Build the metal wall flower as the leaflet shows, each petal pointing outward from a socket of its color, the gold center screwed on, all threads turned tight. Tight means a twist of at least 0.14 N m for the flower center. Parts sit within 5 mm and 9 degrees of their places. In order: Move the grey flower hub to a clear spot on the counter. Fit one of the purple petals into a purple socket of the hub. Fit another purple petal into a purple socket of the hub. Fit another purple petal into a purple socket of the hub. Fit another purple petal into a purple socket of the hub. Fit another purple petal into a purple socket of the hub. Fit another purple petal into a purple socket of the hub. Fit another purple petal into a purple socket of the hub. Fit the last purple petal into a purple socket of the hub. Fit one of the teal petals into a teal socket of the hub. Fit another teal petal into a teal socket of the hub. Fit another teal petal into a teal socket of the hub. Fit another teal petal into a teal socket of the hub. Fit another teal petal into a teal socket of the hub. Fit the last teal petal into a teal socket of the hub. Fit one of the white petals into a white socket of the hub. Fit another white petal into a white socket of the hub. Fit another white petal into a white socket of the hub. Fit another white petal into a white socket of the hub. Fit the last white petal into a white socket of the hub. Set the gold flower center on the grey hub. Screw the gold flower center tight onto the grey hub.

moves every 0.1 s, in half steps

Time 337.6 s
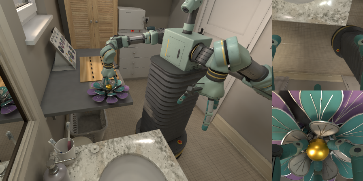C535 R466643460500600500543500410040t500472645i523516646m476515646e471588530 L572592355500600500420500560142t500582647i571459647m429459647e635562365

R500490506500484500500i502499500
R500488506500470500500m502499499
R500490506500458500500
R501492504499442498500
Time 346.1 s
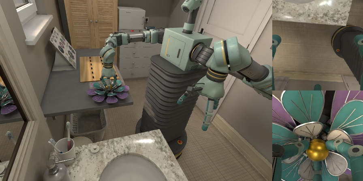C535 R466643461501600500593499463035t500475645i521513645m477513645e470583531 L572592355500600500420500560142t500582647i571459647m429459647e636562365

hold
Rt500524488
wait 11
Rt500522490i470483481m532483481
Rt500510496i485492493m516491493
Rt500499500i500500501m500500501
Rt500498500i501501500m499501500
Rt500497500i502501500m498501500
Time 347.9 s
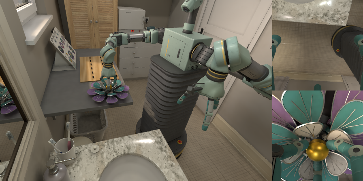C535 R466643461500600500593500463040t500472645i522514646m475515646e470583531 L572592355500600500420500560142t500582647i571459647m429459647e636562365

R500500503
Rt500499500
Rt500501500i502500500
hold
R501500504500512500500
R501500504500526500500m499499499
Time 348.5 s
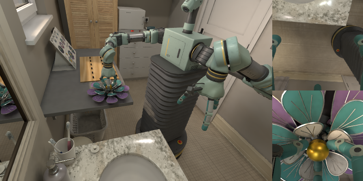C535 R466643461501600500592500461041t500472645i523514645m475515646e470583531 L572592355500600500420500560142t500582647i571459647m429459647e636562365

R501500504500540500500i502500500
R501500502498548501500
R501500502498542501500
hold
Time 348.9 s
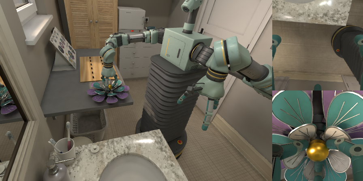C535 R466643461501600500581499442041t500472645i524513645m475517645e470584531 L572592356500600500420500560142t500582647i571459647m429459647e636562365

Ri501502500m498497500
hold
Ri501502501
Rt500496502i502502502m495498502
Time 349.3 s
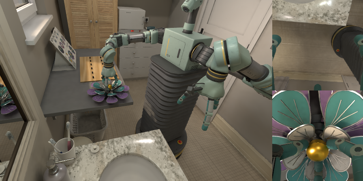C535 R466643461500600500579499439041t500472645i524514645m476516645e470585531 L572592355500600500420500560142t500582647i571459647m429459647e636562365

Ri499499502m496499502
Ri498499501m496500501
Ri497498501
Rt500507498i491495496m509493496
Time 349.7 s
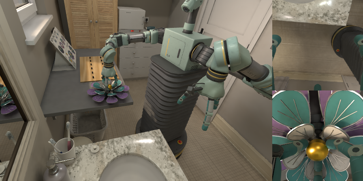C535 R466643461500600500579499439041t500471646i523513647m475516646e470585531 L572592355500600500420500560142t500582647i571459647m429459647e636562365

Rt500518493i478487488m523486489
Rt500527487i467481477m534479479
Rt500526487i466481477m533479478
Ri467482477
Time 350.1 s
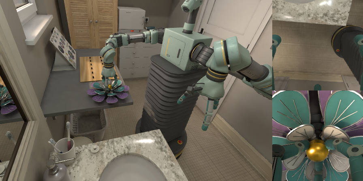C535 R466643461500600500579499439036t500474645i522511646m477516645e470585531 L572592356500600500420500560142t500582647i571459647m429459647e635562365

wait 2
Rt500517492i477488487m522485488
Rt500504499i494497498m506496498
Rt500499500i501500500m499500500
Rt500498500i502501500m498501500
Rt500497500m498501500
Ri501500500
Ri501500500m498500500
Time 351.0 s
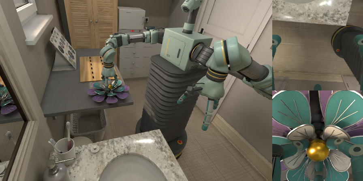C535 R466643461500600499579499439041t500472645i524513646m476517645e470585531 L572592356500600500420500560142t500582647i571459647m429459647e636562365

Rm497500500
R500500503501504502500t500498500
R500500503501518502500
R500500503500534500500m496500500
R500500503500546500500
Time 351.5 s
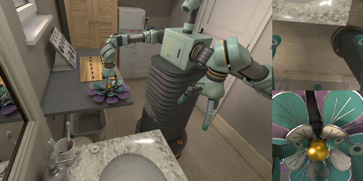C535 R466643461500600500573500431041t500471645i525512646m476518645e470585531 L572592356500600500420500560142t500582647i571459647m429459647e636562365

R500500503502546499500t500498501
R498500501502534499500m495499501
Rt500497501
hold
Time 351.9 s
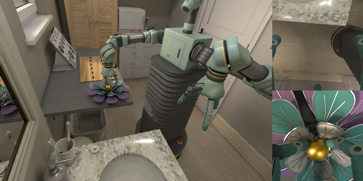C535 R466643461500600500560500420042t500472645i525513646m475516645e471586531 L572592355500600500420500560142t500582647i571459647m429459647e636562365

R500500503500504500500
Rm496501501
Rt500500503i500502501m499498502
Rt500501502m501498502
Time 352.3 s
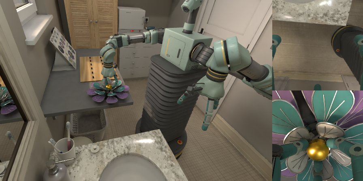C535 R466643461500600500559500419042t500473646i525514646m474515646e471586531 L572592356500600500420500560142t500582647i571459647m429459647e635562365

Rt500502501m502498501
Rt500499500m504498500
Rt500507498i489494496m510494496
Rt500518493i475486488m523486488
Rt500526487i467481479m532481479
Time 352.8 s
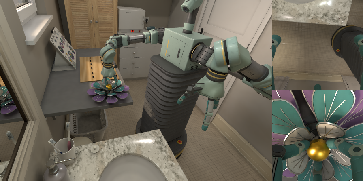C535 R466643461500600500559500419036t500476646i523513646m477513646e471587531 L572592355500600500420500560142t500582647i571459647m429459647e636562365

Rt500523488i470483481m530482481
Rt500523488i470483481
Rt500524488i470482481m531482480
Ri469482480
Rt500524487i469481479m532481479
Rt500525487i468481479m532481478
Ri467481478m533480477
Rt500526486i467480477
R503498503500504500500
R503502503500516500500
R503502503500530500500
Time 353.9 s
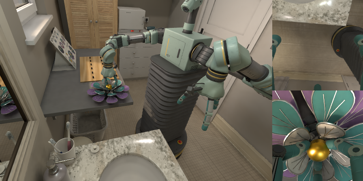C535 R466643461500600500557500418035t500476645i523513646m477513646e471587531 L572592355500600500420500560142t500582647i571459647m429459647e636562365

R503504503500546500500
R503502503500554500500
R501502502500556500500
R500502503500548500500
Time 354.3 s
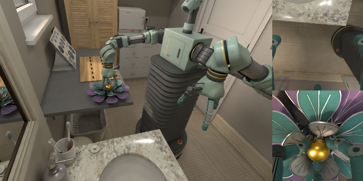C535 R466643461500600500535500406035t500476645i523513646m477513646e471589531 L572592356500600500420500560142t500582647i571459647m429459647e636562365

R500502503500534500500
R500502503500518500500
hold
hold
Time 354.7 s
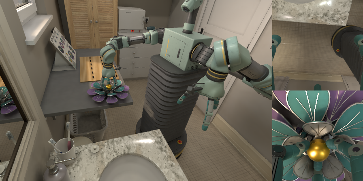C535 R466643461500600500521500402035t500476645i523512646m478514645e471590531 L572592356500600500420500560142t500582647i571459647m429459647e636562365

hold
R500502503500514500500
R500502503500528500500i466482478m532479478
R501502502500544500500
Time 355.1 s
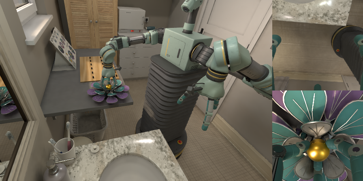C535 R466643461501600500514500401035t500476645i523512646m478514645e471590531 L572592356500600500420500560142t500582647i571459647m429459647e636562365

R501502502501554502500
R500502503501556502500
R500502503501552502500
R500502503500538503500
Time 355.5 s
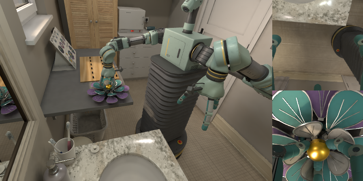C535 R466643461501600500486500401035t500476645i523512646m478514645e472592530 L572592356500600500420500560142t500582647i571459647m429459647e636562365

Rm531478478
hold
hold
hold
hold
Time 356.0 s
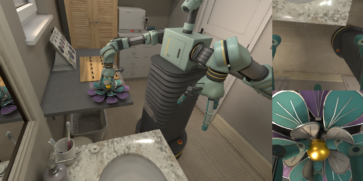C535 R466643461500600500480500402035t500476645i523512646m478513646e472593530 L572592356500600500420500560142t500582647i571459647m429459647e636562365

R500502503502508499500e503510495
R500502503502514499500
R500502503500518500500
R500502503500518500500
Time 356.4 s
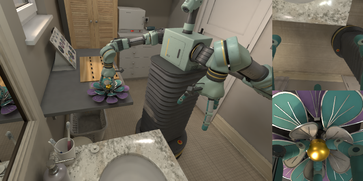C535 R466643461500600500474500403035t500476645i523512646m478513646e472594530 L572592356500600500420500560142t500582647i571459647m429459647e635562365

R500502503500514500500
hold
hold
Ri466483478m531477478
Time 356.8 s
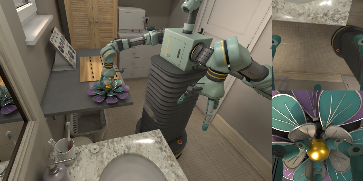C535 R466643461500600500470500405035t500476645i523513646m478513646e472594530 L572592356500600500420500560142t500582647i571459647m429459647e635562365

hold
hold
Rt500514494i481490491m517488491
Rt500499500i500499500m501500500
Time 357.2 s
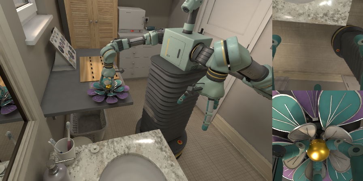C535 R466643461499600500470500405036t500476645i523513646m477513646e472594530 L572592356500600500420500560142t500582647i571459647m429459647e635562365

Rt500499500i501500500m499501500
Rt500498500i502501500m498502500
Ri502501500
hold
Rm498501500
hold
R500500503502494499500i502501500m497502500
R498492504502484499500
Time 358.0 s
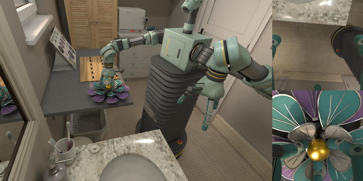C535 R466643461500600500470500405039t500473646i524514646m476514646e472594530 L572592356500600500420500560142t500582647i571459647m429459647e635562365

R498488504502468499500
R500488503500452500500i503500501m497502500
R500492503500430500500
R501496504500404500500i500499500
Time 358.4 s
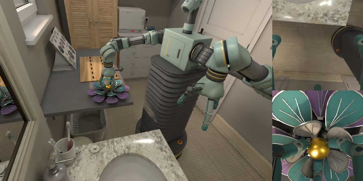C535 R466642461500600500491500400044t500473646i527515646m473515646e472591530 L572592355500600500420500560142t500582647i571459647m429459647e635562365

R500496503499380498500m501500500
R500496503499366498500i499500500m502499500
R501496502499360498500t500499500m501499500
R503496503500356500500t500498500
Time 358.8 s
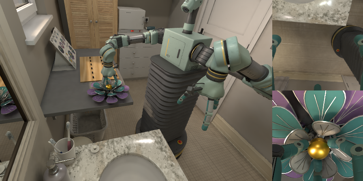C535 R466642461500600500555500416042t500473646i526515646m474515646e471586531 L572592355500600500420500560142t500582647i571459647m429459647e636562365

R503498503500360500500
R501498504500366500500t500498501
R500498503500382500500
R500498503500406500500
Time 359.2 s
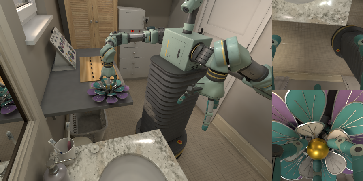C535 R466642461500600500596500474044t500470646i526515646m473515646e470581531 L572592355500600500420500560142t500582647i571459647m429459647e636562365

R500500503500430500500m501501501
R503504503500448500500
R501506504500462500500
Rm501500500
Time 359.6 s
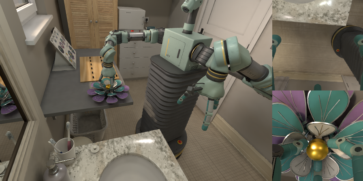C535 R466642461500600500600500507044t500471646i526515646m474516647e470579531 L572592356500600500420500560142t500582647i571459647m429459647e636562365

R500504503t500499500
Ri501501500
Ri502501500
Rm500499499
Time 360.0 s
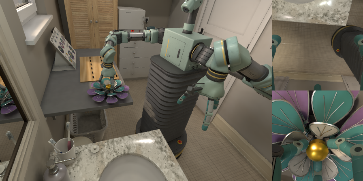C535 R466643461500600501599500512042t500472646i525514646m474516647e470579531 L572592355500600500420500560142t500582647i571459647m429459647e635562365

Rt500503501i497499501m500499500
hold
Rt500498501i497498501
Ri496497500
Ri495497500
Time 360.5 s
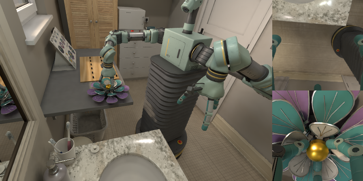C535 R466643461500600501599500512040t500473646i523513647m474515647e470579531 L572592356500600500420500560142t500582647i571459647m429459647e635562365

Rt500511496i487493494m513493495
Rt500523490i474486484m527485486
Rt500531484i466481474m535480476
Rt500525488i471483480m530482482
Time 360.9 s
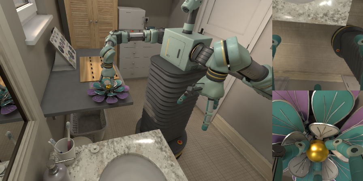C535 R466643461500600501599500512035t500475645i521512646m476514646e470579531 L572592355500600500420500560142t500582647i571459647m429459647e635562365

Ri471482480m530482482
Rt500525488i470482480
Rt500526487i469482479m531481481
hold
Ri468481477m532480479
Rt500527486m533480479
R501498502499502498500t500528485i467480476m534480478
R501502502499508498500
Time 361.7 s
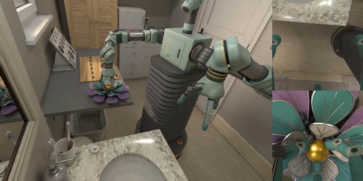C535 R466643461500600501599500512035t500475645i520512646m476514646e470579531 L572592355500600500420500560142t500582647i571459647m429459647e636562365

R501504502500514500500
R503504503500518500500
R503502503500516500500
hold
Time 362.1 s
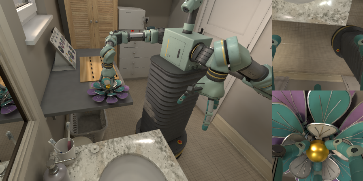C535 R466643461500600500600500504035t500476645i521512646m476514646e470580531 L572592356500600500420500560142t500582647i571459647m429459647e636562365

hold
hold
hold
R501502502500514500500m533479478
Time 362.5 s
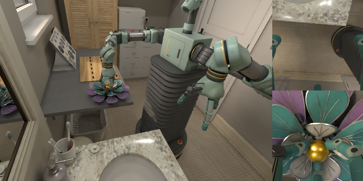C535 R466643461500600500600500502035t500476645i521512646m476514646e470580531 L572592356500600500420500560142t500582647i571459647m429459647e635562365

R501502502500528500500e503520497
R501502502500544500500
R501502502500554500500
R501502502500556500500
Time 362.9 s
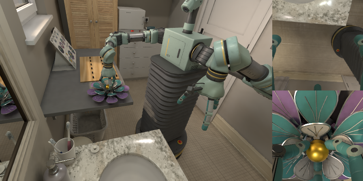C535 R466643461500600501598500480035t500476645i521511646m476515646e470582531 L572592356500600500420500560142t500582647i571459647m429459647e636562365

R501502502500552500500
R501502502498538501500
Rm532478478
hold
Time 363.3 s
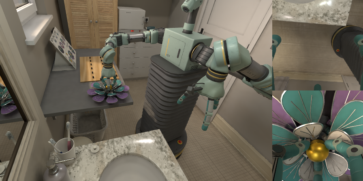C535 R466643461501600501593500462035t500476645i521511646m477515646e470583531 L572592356500600500420500560142t500582647i571459647m429459647e636562365

hold
hold
hold
R500502503498508501500i466482475m531477478
R500504503498512501500
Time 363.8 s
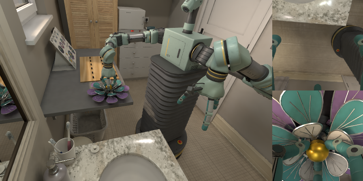C535 R466643461501600501592500460035t500476645i521511646m476514646e470583531 L572592356500600500420500560142t500582647i571459647m429459647e636562365

R500504503498518501500
R500502503498518501500
R500502503498516501500
hold
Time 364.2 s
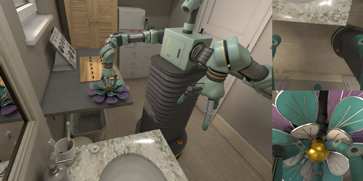C535 R466643461501600500588499453035t500476645i521512646m476514646e470584531 L572592356500600500420500560142t500582647i571459647m429459647e636562365

hold
hold
hold
R498502501501506502500
R498504501501512502500
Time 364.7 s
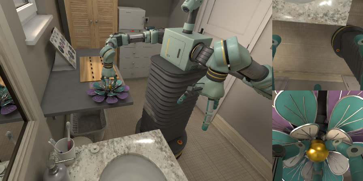C535 R466643461501600500587499451035t500476645i521512646m476514646e470584531 L572592356500600500420500560142t500582647i571459647m429459647e635562365

R498502501501518502500
R498504501498520501500
hold
hold
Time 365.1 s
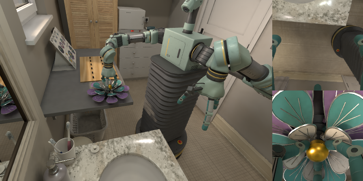C535 R466643461500600500583499444035t500476645i521512646m476514646e470585531 L572592356500600500420500560142t500582647i571459647m429459647e635562365

hold
R498502501
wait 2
R498502501501508502500
R498502501501514502500
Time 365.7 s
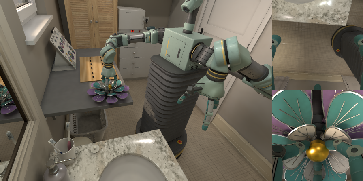C535 R466643461500600500582499443035t500476645i521512646m476514646e470585531 L572592356500600500420500560142t500582647i571459647m429459647e635562365

R498502501501518502500
R498502501500518500500
R498502501500514500500
hold
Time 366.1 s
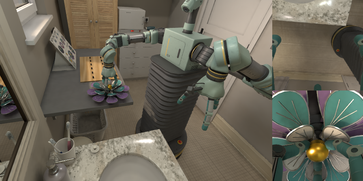C535 R466643461500600499577499436035t500476645i521512646m476514646e471586531 L572592356500600500420500560142t500582647i571459647m429459647e635562365

Rt500527486m531476478
hold
hold
R498502501503508500500
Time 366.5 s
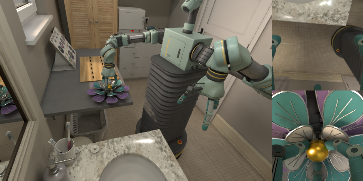C535 R466643461500600499576499435035t500475645i520512646m476513646e471586531 L572592356500600500420500560142t500582647i571459647m429459647e635562365

R498502501503514500500
R498502501503518500500
R497504503500518500500
R497502503500514500500
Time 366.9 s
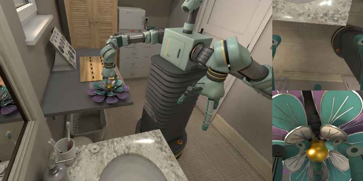C535 R466643461500600500571500430035t500475645i520512646m476513646e471586531 L572592356500600500420500560142t500582647i571459647m429459647e635562365

hold
hold
hold
hold
